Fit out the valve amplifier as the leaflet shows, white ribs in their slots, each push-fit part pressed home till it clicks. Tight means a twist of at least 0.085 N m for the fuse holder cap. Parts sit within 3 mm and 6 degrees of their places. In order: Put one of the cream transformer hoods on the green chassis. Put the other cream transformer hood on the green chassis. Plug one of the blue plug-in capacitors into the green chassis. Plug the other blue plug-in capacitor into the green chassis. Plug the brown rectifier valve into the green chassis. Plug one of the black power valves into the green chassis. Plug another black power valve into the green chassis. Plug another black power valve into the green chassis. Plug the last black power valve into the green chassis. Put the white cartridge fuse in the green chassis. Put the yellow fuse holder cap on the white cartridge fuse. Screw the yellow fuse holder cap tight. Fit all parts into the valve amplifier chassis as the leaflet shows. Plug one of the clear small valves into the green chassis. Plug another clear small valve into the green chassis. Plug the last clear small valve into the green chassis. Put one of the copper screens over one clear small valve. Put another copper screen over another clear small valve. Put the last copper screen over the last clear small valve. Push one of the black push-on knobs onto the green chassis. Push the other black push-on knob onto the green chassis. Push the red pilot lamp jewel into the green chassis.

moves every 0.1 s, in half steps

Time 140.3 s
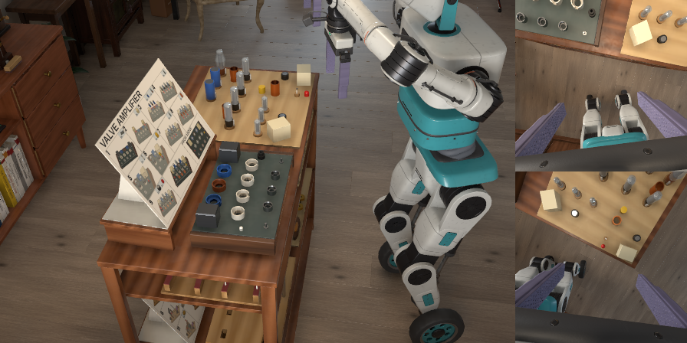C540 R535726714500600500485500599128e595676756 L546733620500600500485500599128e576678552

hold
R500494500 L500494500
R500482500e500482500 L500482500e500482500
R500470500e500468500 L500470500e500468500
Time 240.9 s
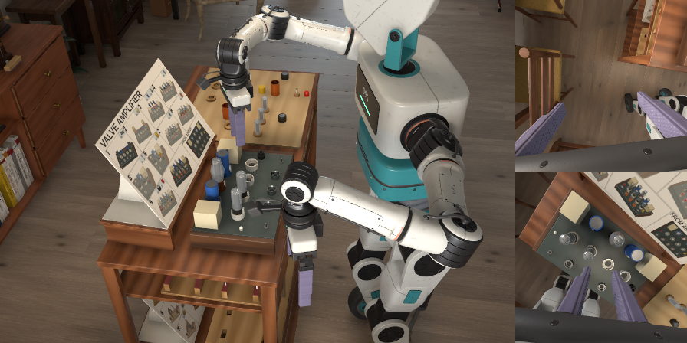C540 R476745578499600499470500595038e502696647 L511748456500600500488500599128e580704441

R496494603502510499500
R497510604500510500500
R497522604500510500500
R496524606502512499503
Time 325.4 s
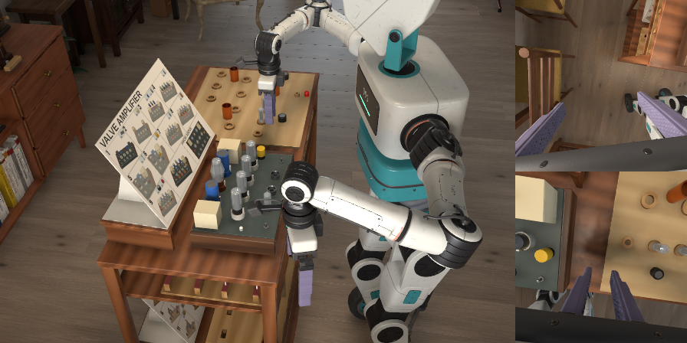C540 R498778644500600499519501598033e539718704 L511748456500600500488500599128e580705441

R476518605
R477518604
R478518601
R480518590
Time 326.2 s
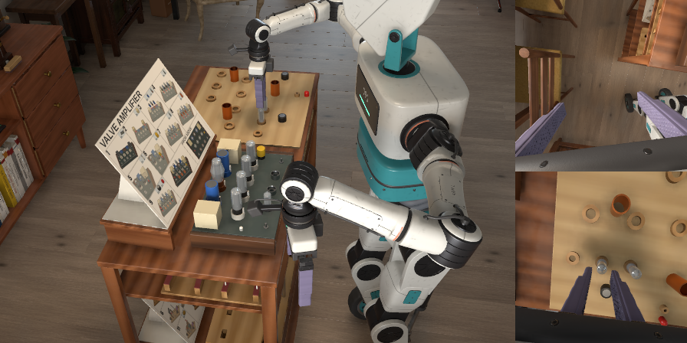C540 R491785676500600500518500598033e557717711 L511748456500600500488500599128e580705441

hold
hold
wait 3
R499498498
hold
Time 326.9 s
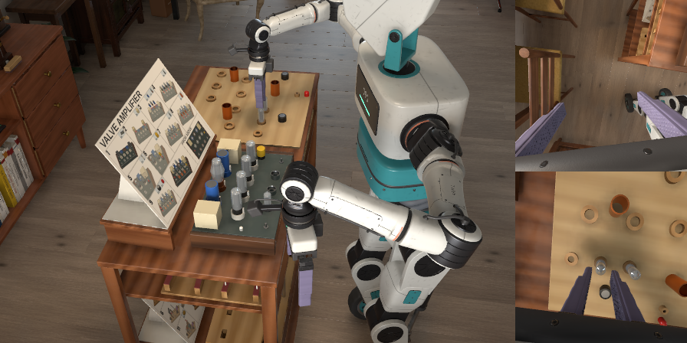C540 R491785676500600500519500598033e557717711 L511748456500600500488500599128e580705441

R499500498
hold
hold
R500526500
R500550500
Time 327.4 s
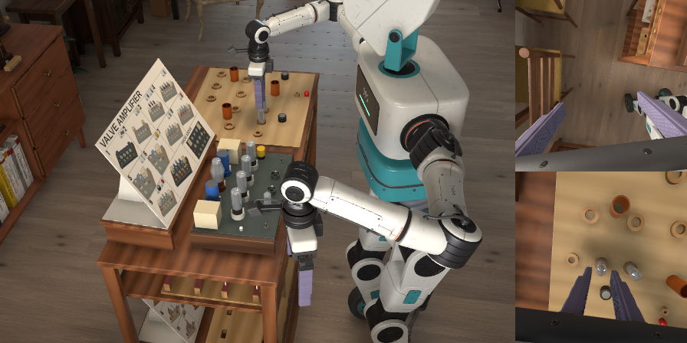C540 R490786676500600500519500598033e556718711 L511748456500600500488500599128e580705441

R500556500
R500548500
R499538498
R499528498
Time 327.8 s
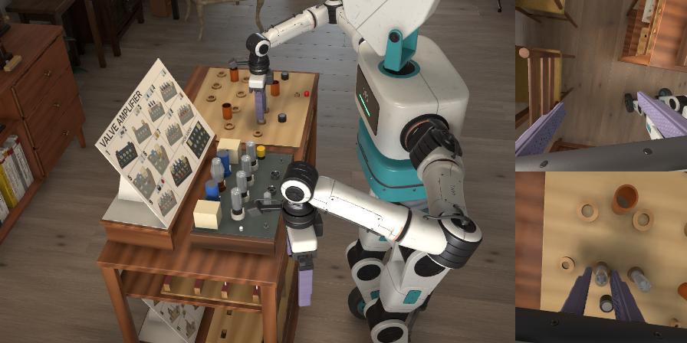C540 R490798676500600500519500598033e555719711 L511748456500600500488500599128e580705441

R500514500
hold
hold
R500500500500500500467
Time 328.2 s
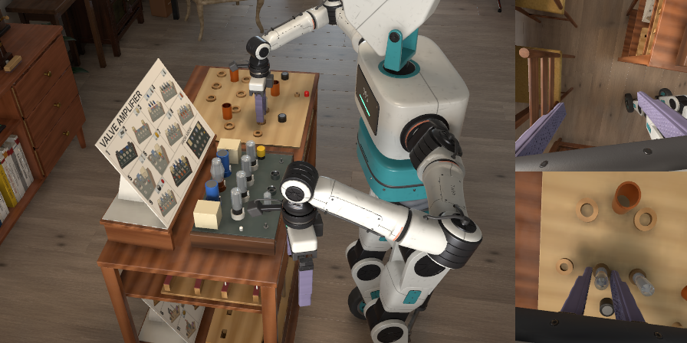C540 R490800676500600500519500598033e555719711 L511748456500600500488500599128e580705441

hold
hold
hold
hold
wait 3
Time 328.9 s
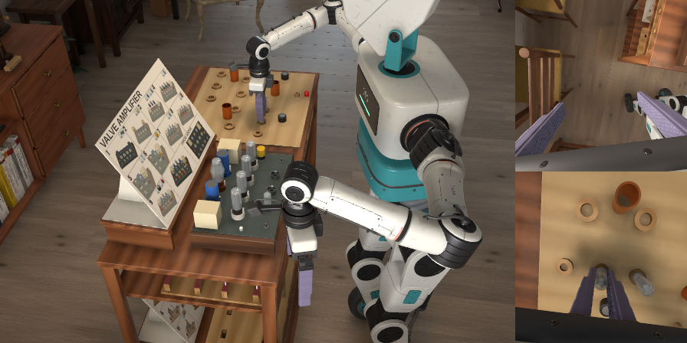C540 R490800676500600500519500598019e555719711 L511748456500600500488500599128e580705441

R500482497
R503464491
R510462469
R517468444
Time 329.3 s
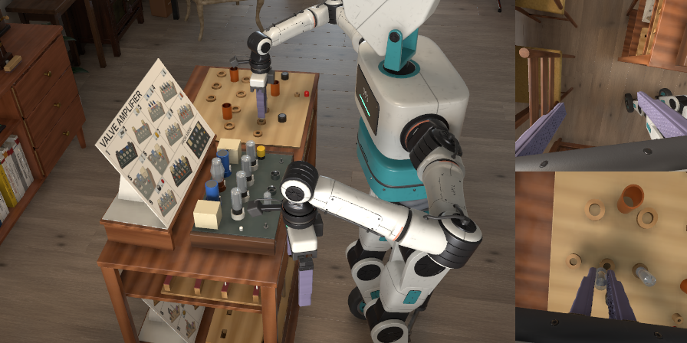C540 R492793671500600500519500598019e555719711 L511748456500600500488500599128e580705441

R523474421
R525478407e463502489
R528480400e451500483
R529480399
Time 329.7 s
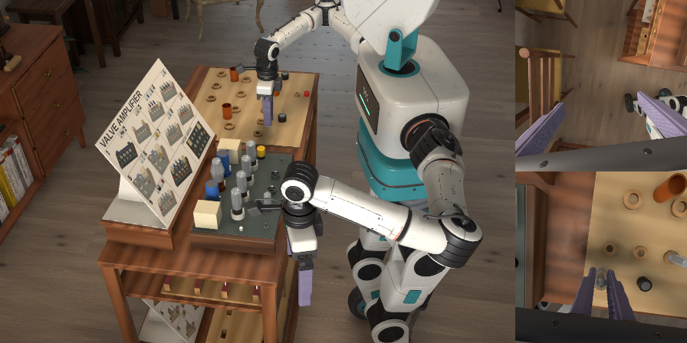C540 R497788651500600501519499598019e547719708 L511748456500600500488500599128e580705441

R527480398
R524480398
R519480399
R516478396
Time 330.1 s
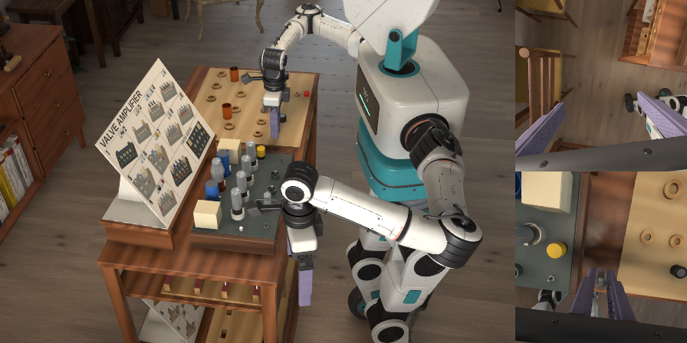C540 R502784629500600501519499598019e532721700 L511748456500600500488500599128e580705441

R510478395e416500429
R504478397e420494420
R499478398e427494417
R494478397e433494408
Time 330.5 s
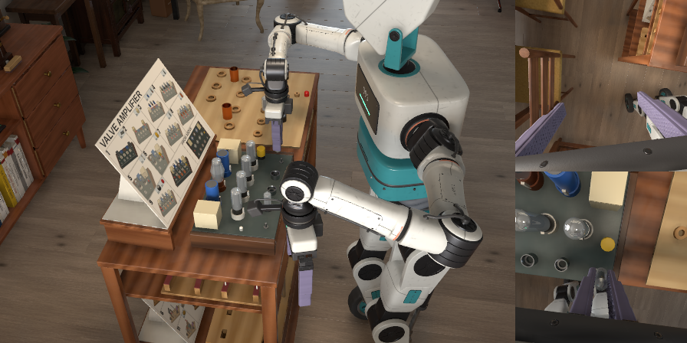C540 R503779606500600501519499598019e514721682 L511748456500600500488500599128e580704441

R488478396e442490406
R486480395
R482484398
R483494402
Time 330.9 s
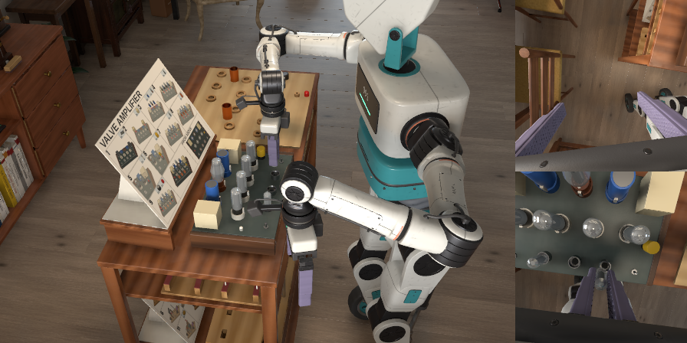C540 R500775586500600501519499598019e502719660 L511748456500600500488500599128e580704441

R485510415
R489524435
R492530464
R495528486
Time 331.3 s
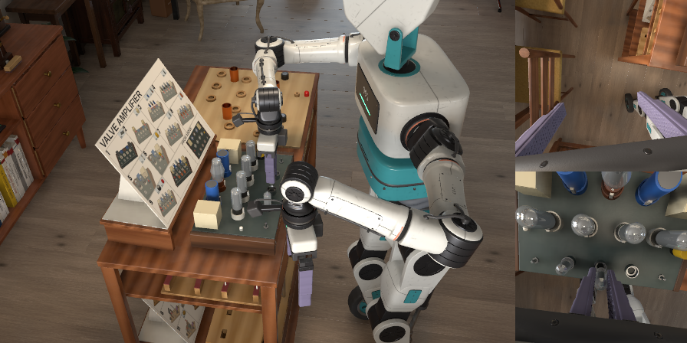C540 R497780572500600501519499598019e500720646 L511748456500600500488500599128e580704441

R498516497
hold
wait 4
R501500502
hold
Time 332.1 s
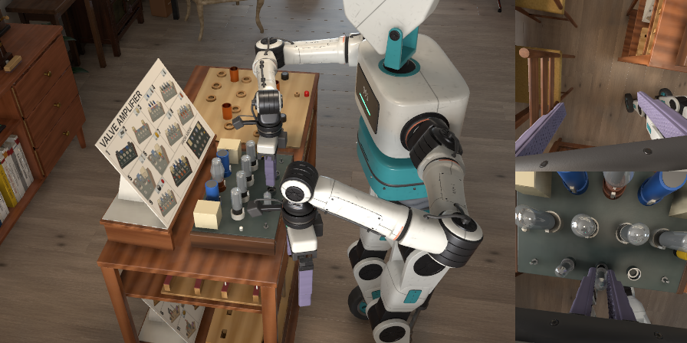C540 R497781572500600500519500598019e500722646 L511748456500600500488500599128e580704441

hold
hold
R498508501
R498516501
R500520500
